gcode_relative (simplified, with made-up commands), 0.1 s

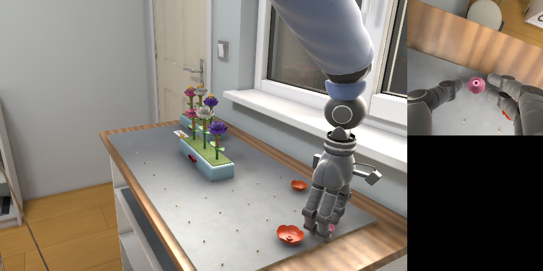R 792 -541 34, 1 0 -100, -97 -25 -1, 43, tips 0 -34 177, 15 32 178, -15 32 178. Base. Camera 262 -943 469, 44 83 -35, 88 -47 0

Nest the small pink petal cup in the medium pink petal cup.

G91 G1 X0.0 Y-0.3 Z0.0 A0.0 B0.0 C0.0 S38.7
M100 (thumb) 0.0 3.6 0.1
M100 (index) 0.0 -5.1 0.1
M100 (middle) 0.0 -4.1 0.1
